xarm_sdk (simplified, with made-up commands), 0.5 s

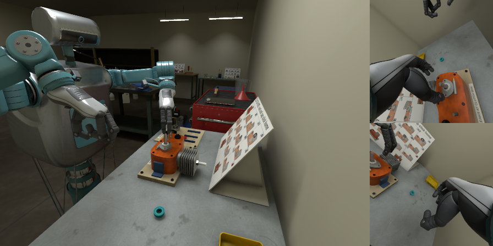R 475 -298 233, 0 0 -100, 100 -1 0, 28, tips 16 17 107, 16 76 108, 6 44 75. L 545 -44 188, 0 0 -100, -49 87 0, 67, tips 15 -6 125, 24 -88 125, 6 -87 125. Base. Camera 777 -576 430, -26 89 -37, 96 29 3
right.set_servo_cartesian([475.1, -297.5, 233.5, -179.8, 0.0, 89.5])
right.set_gripper_position(244)
right.move_thumb(15.9, 17.3, 106.9)
right.move_index(16.1, 76.2, 107.9)
right.move_middle(6.1, 43.7, 74.6)
left.set_servo_cartesian([545.0, -43.6, 188.2, 179.9, 0.0, -151.0])
left.set_gripper_position(589)
left.move_thumb(14.9, -6.0, 124.6)
left.move_index(23.9, -87.8, 125.5)
left.move_middle(6.1, -87.2, 125.1)
base.move(0.0, 0.0, 0.0)

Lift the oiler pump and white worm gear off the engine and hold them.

right.set_servo_cartesian([475.0, -297.2, 233.8, -179.8, 0.0, 89.5])
right.set_gripper_position(242)
right.move_thumb(16.0, 17.3, 106.8)
right.move_index(16.1, 76.2, 107.8)
right.move_middle(6.1, 42.9, 74.6)
left.set_servo_cartesian([546.8, -48.3, 124.5, 180.3, -0.2, -151.5])
left.set_gripper_position(590)
left.move_thumb(15.0, -5.3, 124.5)
left.move_index(23.9, -87.5, 125.5)
left.move_middle(6.1, -86.9, 125.1)
base.move(0.0, 0.1, 0.0)
